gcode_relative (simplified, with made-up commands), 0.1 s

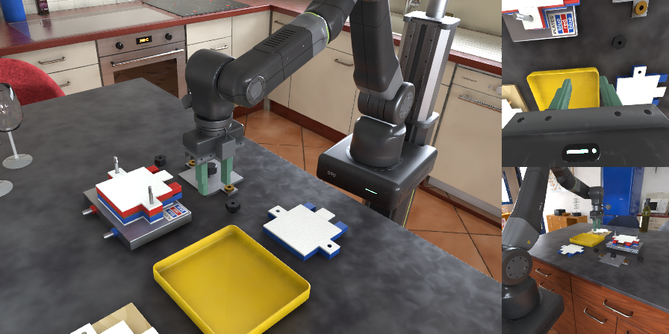R 655 -75 138, 0 0 -100, -99 13 0, 46. Base. Camera 1164 431 628, -66 -54 -53, -65 76 4

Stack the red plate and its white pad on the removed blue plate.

G91 G1 X11.3 Y-19.0 Z0.3
